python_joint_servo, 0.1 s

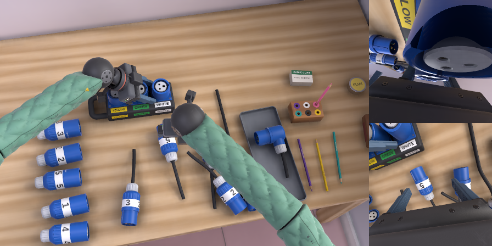R joints 36 85 -33 116 80 -83 -137, 649 -580 104, 24 -1 -97, -23 -97 -5, 102. L joints 88 -19 -99 43 -54 49 131, 824 -536 67, -9 -68 -73, 99 -13 0, 54. Torso joints 565. Camera 178 -380 1346, 37 -16 -92, -29 -95 5
right.servo_j([0.630, 1.477, -0.579, 2.025, 1.388, -1.440, -2.396])
right.gripper.move(0.102)
left.servo_j([1.529, -0.331, -1.728, 0.753, -0.947, 0.861, 2.283])
left.gripper.move(0.054)
torso.move(0.565)

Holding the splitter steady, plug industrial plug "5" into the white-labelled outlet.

right.servo_j([0.715, 1.482, -0.671, 2.050, 1.392, -1.430, -2.448])
left.servo_j([1.526, -0.332, -1.728, 0.753, -0.949, 0.854, 2.282])
left.gripper.move(0.044)
torso.move(0.564)
